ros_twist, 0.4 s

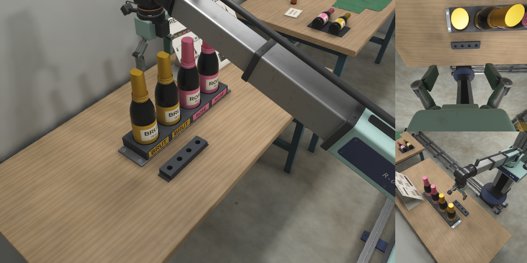R 854 24 393, 1 0 -100, 0 -100 0, 96. Camera 263 581 911, 44 -56 -70, -78 -62 0

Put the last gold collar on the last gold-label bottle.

twist: {linear: {x: -0.003, y: 0.000, z: 0.002}, angular: {x: 0.00, y: 0.00, z: 0.00}}
gripper: {position: 0.096}
